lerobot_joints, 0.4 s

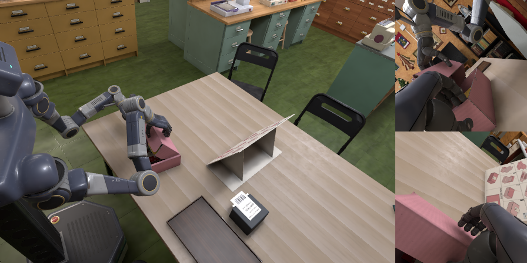R joints 4 66 -55 90 29 -108 58, 518 8 167, -7 0 -100, 100 -4 -7, 62, tips 15 6 124, 21 83 126, 4 83 125, -12 81 122, -27 82 109. L joints 48 30 -34 77 96 -100 -88, 460 167 77, 17 -64 -75, 2 76 -65, 30, tips 15 -24 124, 21 -69 125, 4 -69 125, -12 -70 122, -28 -72 109. Torso joints 466. Base. Camera 197 -702 992, 43 55 -71, 85 -52 11
{"right_j1.pos": 3.9, "right_j2.pos": 66.4, "right_j3.pos": -54.7, "right_j4.pos": 89.7, "right_j5.pos": 28.9, "right_j6.pos": -107.5, "right_j7.pos": 58.1, "right_grip.pos": 64, "right_thumb_x.pos": 14.7, "right_thumb_y.pos": 6.5, "right_thumb_z.pos": 124.0, "right_index_x.pos": 21.2, "right_index_y.pos": 83.3, "right_index_z.pos": 125.5, "right_middle_x.pos": 3.7, "right_middle_y.pos": 83.0, "right_middle_z.pos": 125.5, "right_ring_x.pos": -12.3, "right_ring_y.pos": 80.9, "right_ring_z.pos": 121.6, "right_little_x.pos": -27.4, "right_little_y.pos": 82.0, "right_little_z.pos": 109.1, "left_j1.pos": 48.3, "left_j2.pos": 29.9, "left_j3.pos": -33.5, "left_j4.pos": 77.2, "left_j5.pos": 96.3, "left_j6.pos": -100.0, "left_j7.pos": -87.8, "left_grip.pos": 31, "left_thumb_x.pos": 14.8, "left_thumb_y.pos": -24.3, "left_thumb_z.pos": 124.2, "left_index_x.pos": 20.7, "left_index_y.pos": -69.3, "left_index_z.pos": 125.2, "left_middle_x.pos": 3.8, "left_middle_y.pos": -69.4, "left_middle_z.pos": 125.2, "left_ring_x.pos": -12.4, "left_ring_y.pos": -69.9, "left_ring_z.pos": 121.7, "left_little_x.pos": -27.5, "left_little_y.pos": -71.8, "left_little_z.pos": 109.2, "t1.pos": 466.1, "forward.pos": 0.0, "left.pos": 0.0, "turn_left.pos": 0.0}

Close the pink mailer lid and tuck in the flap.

{"right_j1.pos": 7.3, "right_j2.pos": 60.0, "right_j3.pos": -64.9, "right_j4.pos": 102.5, "right_j5.pos": 14.8, "right_j6.pos": -105.2, "right_j7.pos": 65.5, "right_grip.pos": 42, "right_thumb_x.pos": 15.0, "right_thumb_y.pos": 16.9, "right_thumb_z.pos": 123.9, "right_index_x.pos": 21.2, "right_index_y.pos": 78.6, "right_index_z.pos": 125.0, "right_middle_x.pos": 3.7, "right_middle_y.pos": 80.4, "right_middle_z.pos": 125.0, "right_ring_x.pos": -12.3, "right_ring_y.pos": 77.1, "right_ring_z.pos": 121.6, "right_little_x.pos": -27.4, "right_little_y.pos": 79.0, "right_little_z.pos": 109.1, "left_j1.pos": 48.2, "left_j2.pos": 29.9, "left_j3.pos": -33.8, "left_j4.pos": 77.0, "left_j5.pos": 95.5, "left_j6.pos": -99.9, "left_j7.pos": -87.7, "left_grip.pos": 28, "left_thumb_x.pos": 15.2, "left_thumb_y.pos": -24.7, "left_thumb_z.pos": 124.1, "left_index_x.pos": 20.6, "left_index_y.pos": -67.2, "left_index_z.pos": 124.9, "left_middle_x.pos": 3.9, "left_middle_y.pos": -65.2, "left_middle_z.pos": 124.4, "left_ring_x.pos": -12.3, "left_ring_y.pos": -69.3, "left_ring_z.pos": 121.6, "left_little_x.pos": -27.6, "left_little_y.pos": -71.9, "left_little_z.pos": 109.2, "t1.pos": 465.7, "forward.pos": 0.1, "left.pos": -0.1, "turn_left.pos": 0.0}
